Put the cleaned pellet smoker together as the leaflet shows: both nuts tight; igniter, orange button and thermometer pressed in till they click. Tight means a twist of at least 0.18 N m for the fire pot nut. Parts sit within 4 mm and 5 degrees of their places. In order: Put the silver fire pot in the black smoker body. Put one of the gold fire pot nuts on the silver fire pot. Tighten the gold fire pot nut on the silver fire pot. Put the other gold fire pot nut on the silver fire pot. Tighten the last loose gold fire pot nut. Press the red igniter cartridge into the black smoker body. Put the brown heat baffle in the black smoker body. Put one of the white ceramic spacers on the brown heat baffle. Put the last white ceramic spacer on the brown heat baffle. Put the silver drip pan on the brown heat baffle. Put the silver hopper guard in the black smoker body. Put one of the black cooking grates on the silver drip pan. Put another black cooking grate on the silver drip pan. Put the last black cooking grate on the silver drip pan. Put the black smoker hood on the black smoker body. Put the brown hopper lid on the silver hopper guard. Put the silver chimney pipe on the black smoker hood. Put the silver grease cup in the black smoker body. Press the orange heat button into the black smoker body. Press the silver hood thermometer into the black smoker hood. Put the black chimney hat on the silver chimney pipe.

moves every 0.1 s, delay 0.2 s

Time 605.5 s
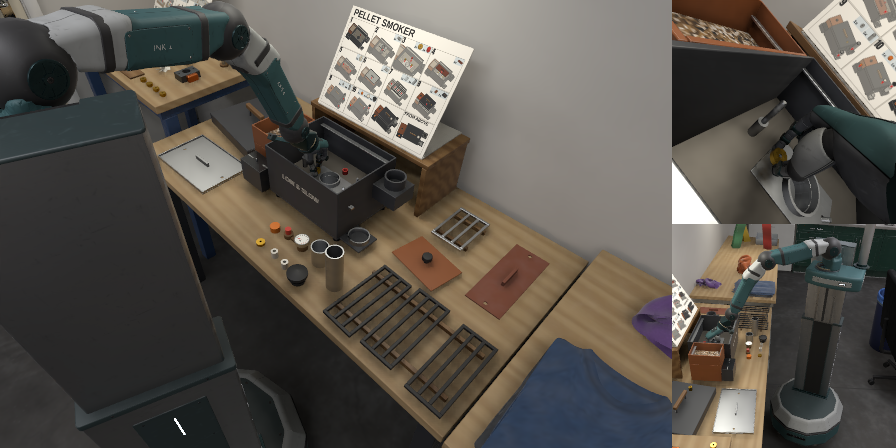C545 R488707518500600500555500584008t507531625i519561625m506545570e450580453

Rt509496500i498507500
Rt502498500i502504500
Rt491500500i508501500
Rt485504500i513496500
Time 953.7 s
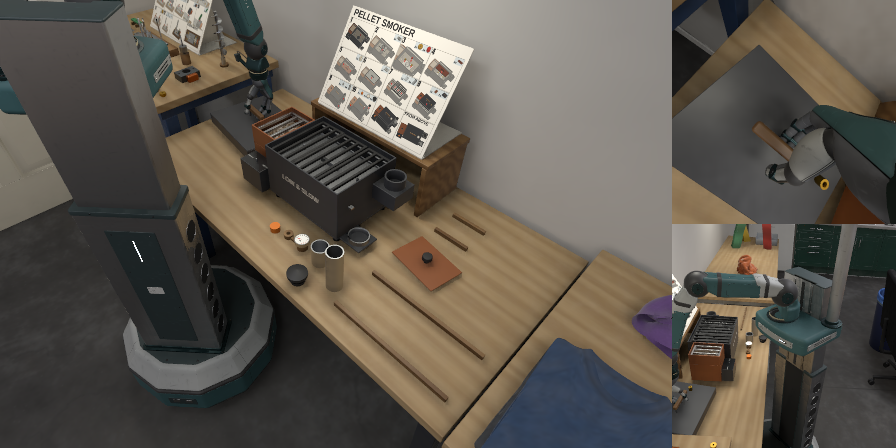C545 R429709602450579465565561545027t515525625i521568626m504566626e418570573

Rt500505500i500497500m500494500
Rt500506500i500500499m500494500
Rt500506499m500494499
Rt500506499m500499499
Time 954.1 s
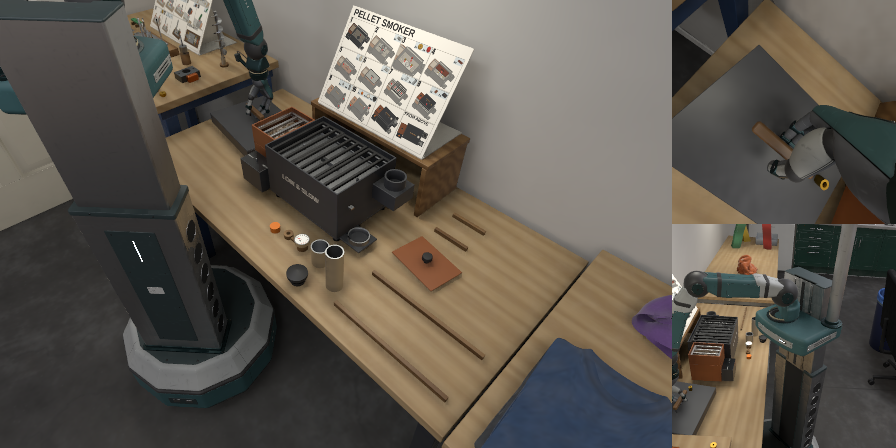C545 R429710602450579465565561545017t515530625i521564626m504560626e418570573

Rt500505500
Ri500501500
Rt500503500
Rt500505500
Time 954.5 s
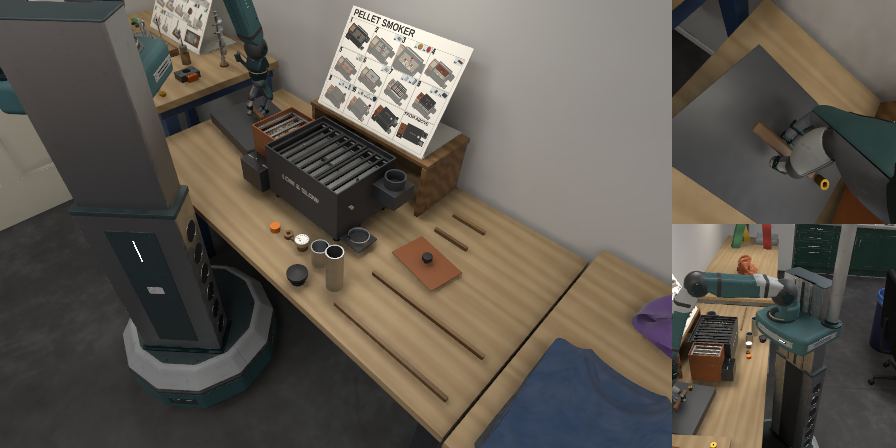C545 R428710602450579465565561545010t515538624i521565625m504559626e418570573

Rt500504499i500498500m500498499
Rt501513495i500492498m500494498
Rt502521490i500486496m500491496
Rt503523489i499485495m500490495
Rm501490495
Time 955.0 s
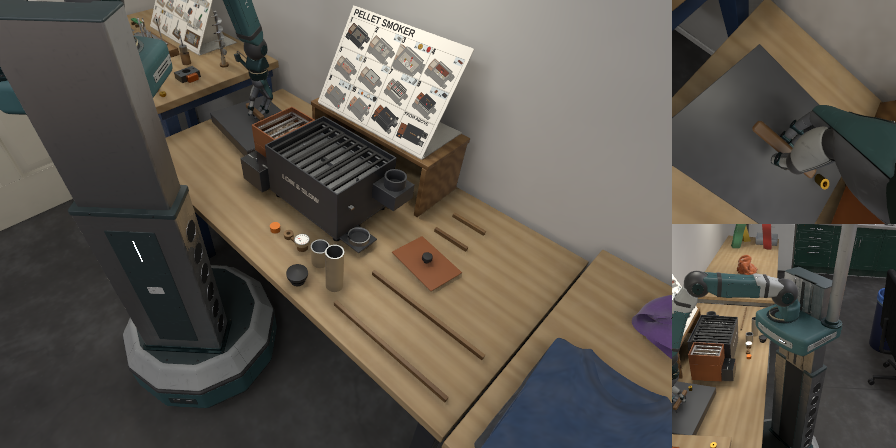C545 R428710602450579465565561545004t515542624i521563625m504558626e418570573

Rt502517492i499486495
Rt502516493
Rm500491496
hold
hold
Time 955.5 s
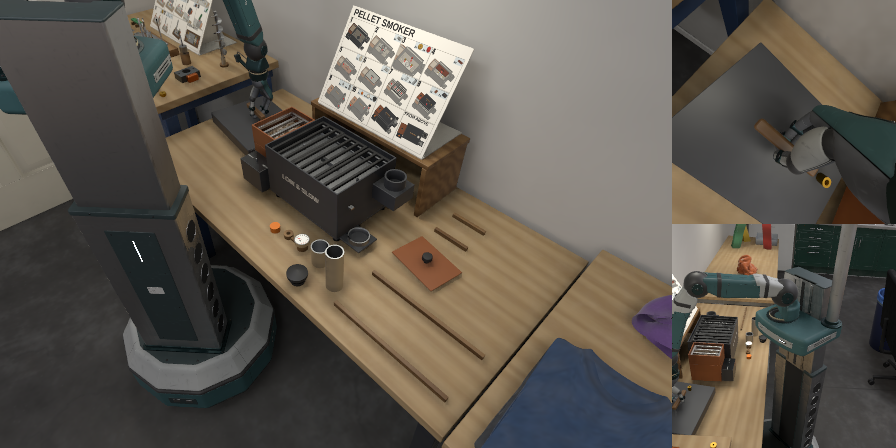C545 R428710602450579465565561545000t516546622i521562624m505556625e418571573

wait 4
R500496500
R500488500501500499500
R500479500
R500471500t501514494
R500466501
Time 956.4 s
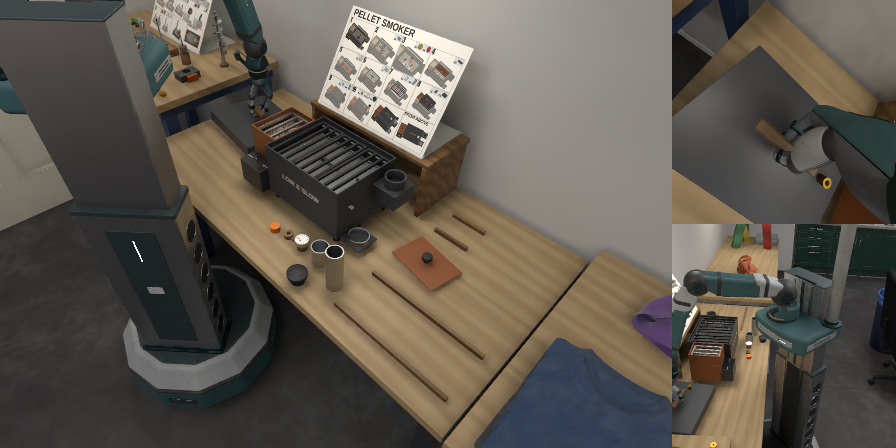C545 R428707602451580466566560546000t516548621i521562624m504556624e418569573

R501459501
R501456500
R501456499
R500457499
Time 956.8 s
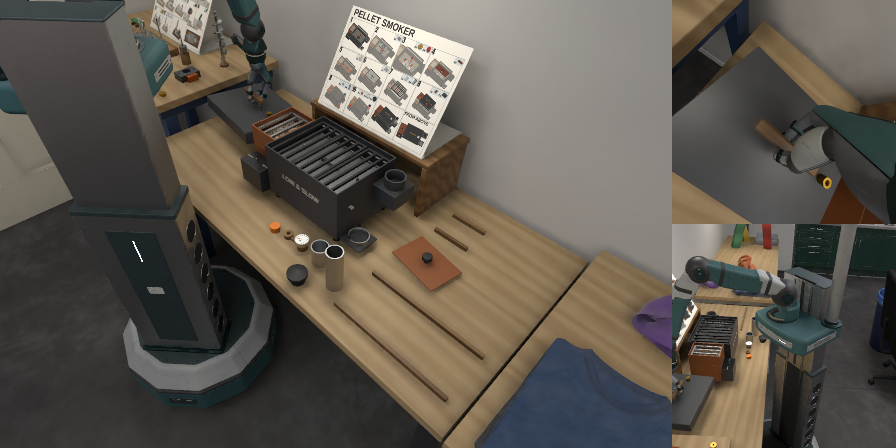C545 R428690602451580466566560546000t516547622i521561624m504556624e415552569

R501458498
R501459497500500500500
R502460495
R502461493500501500500
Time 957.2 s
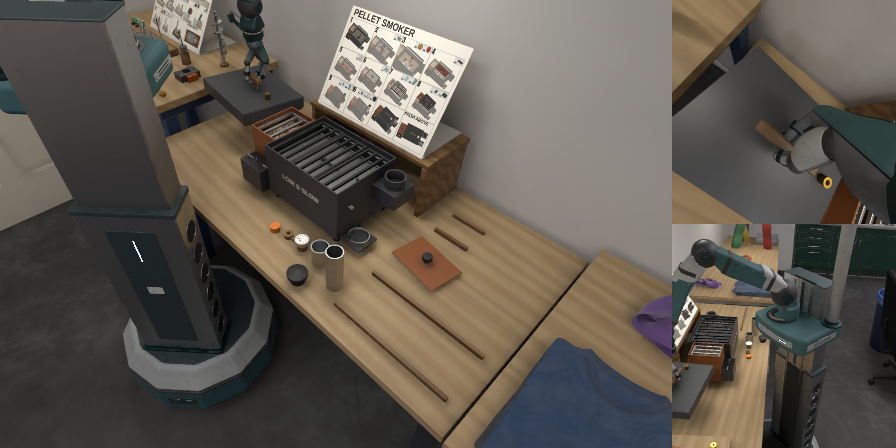C545 R429673601451580466566560546000t515547622i521561624m504556624e412538563

R502462492500502500500
R502464492500502500500
R502470492
R502477494500501500500
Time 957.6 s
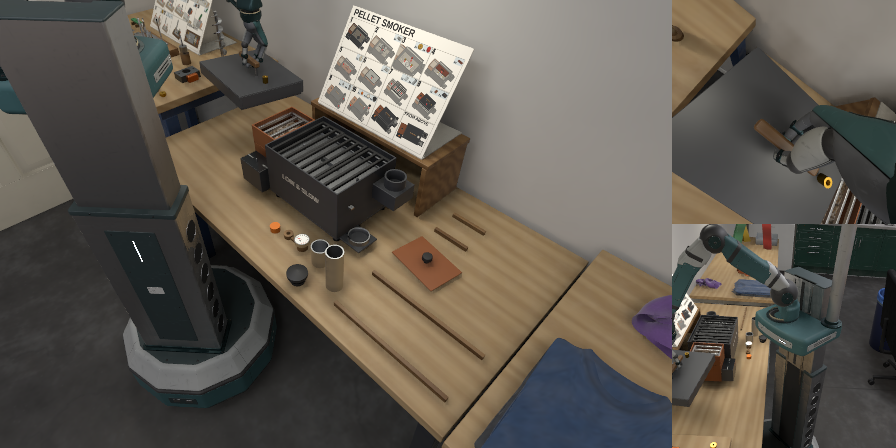C545 R429659599450580467567560545000t515547622i521561624m504556624e409529557

R502486497
hold
hold
Rt501513494m500491496
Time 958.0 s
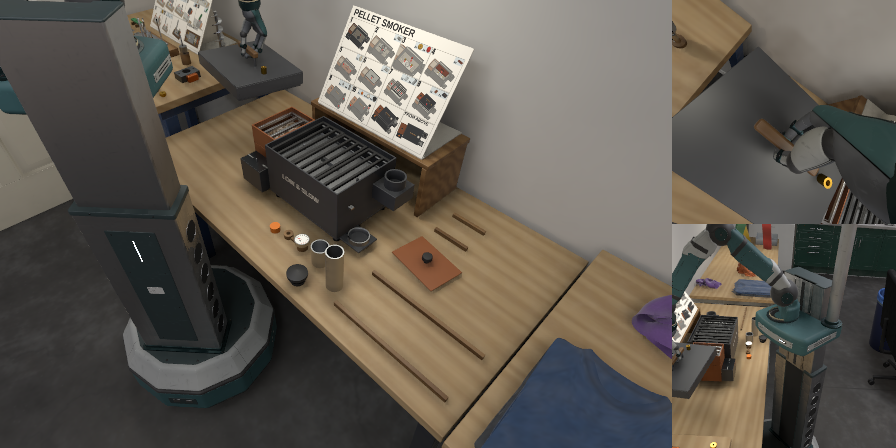C545 R430651596450580468567560544000t515547622i521561624m504556624e407523552

hold
hold
hold
R501497485500499500500
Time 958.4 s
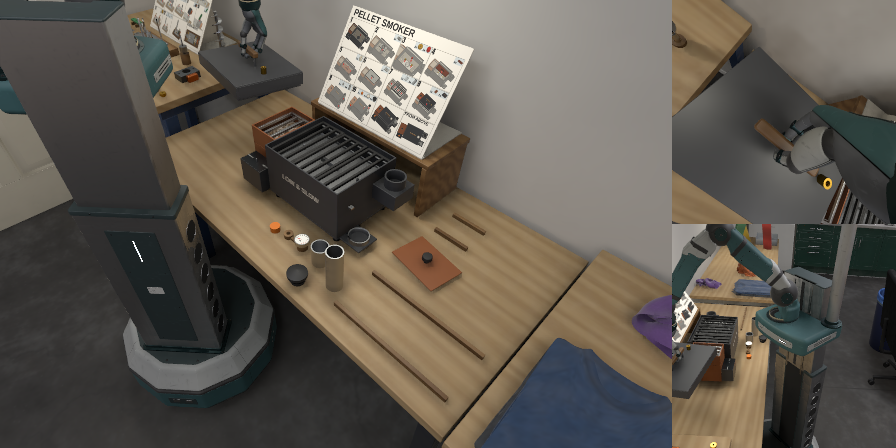C545 R430651596450580468567560544000t515547622i520561624m504555624e407523552

R502496469500497500500
R503495461501497500500
R505495460500497500500
R508496461500497500500
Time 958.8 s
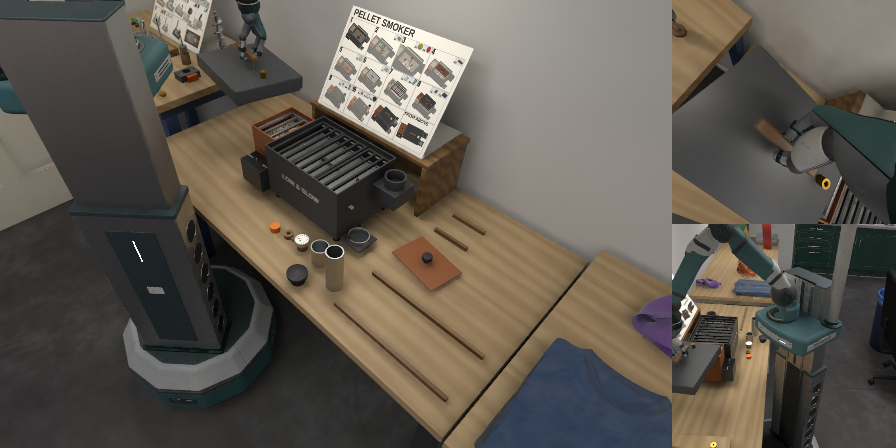C545 R430651585451580466566560546000t515547622i520561623m504555624e408519546

R511496462
R514496462500498500500
R516496462
R518497464500499499500
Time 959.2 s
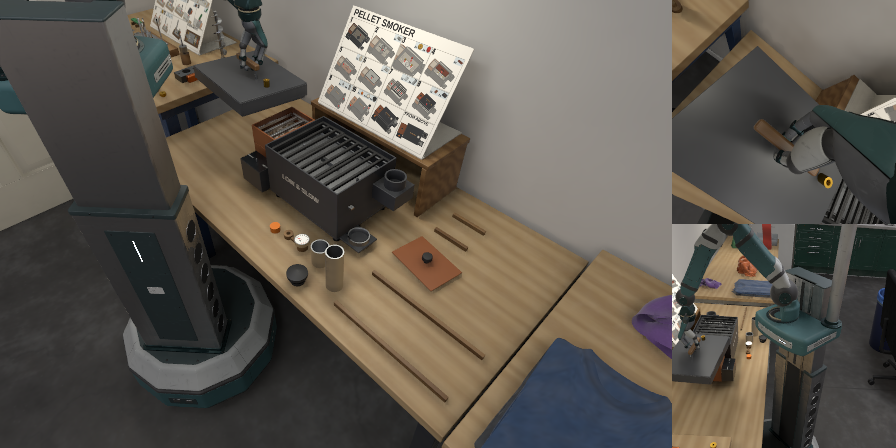C545 R434650570452580465565560547000t515547622i520561623m504555624e410516540

R520497466500498499500
R522497467
R524497467
R525498468500499499500
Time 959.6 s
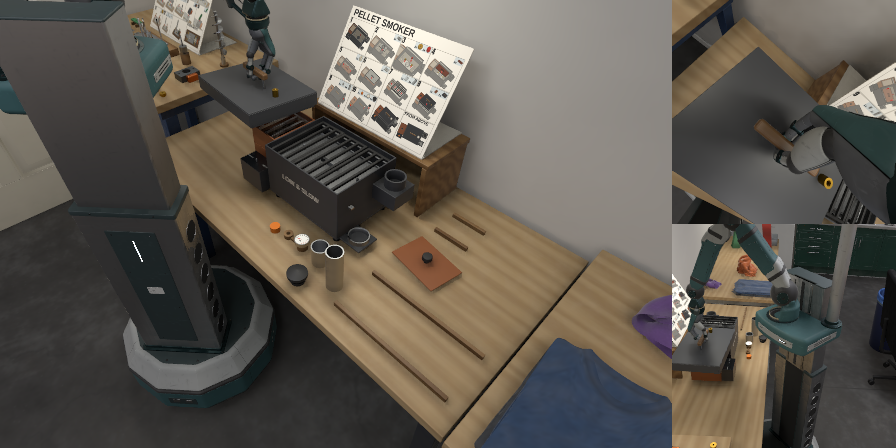C545 R442650555453580464564560549000t515547622i520561623m504555624e414514532

R526498469
R527498470500499499500
R528498471
R529498471500499499500
